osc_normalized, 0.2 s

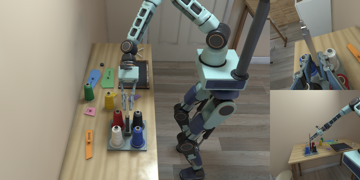R 485 341 196, 0 81 -58, 100 0 1, 18. Base. Camera 446 1174 1057, 1 -74 -67, -100 -1 1

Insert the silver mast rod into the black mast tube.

[0.000, 0.000, 0.000, 0.000, 0.000, 0.000, 0.58, 0.000, 0.000, 0.000]
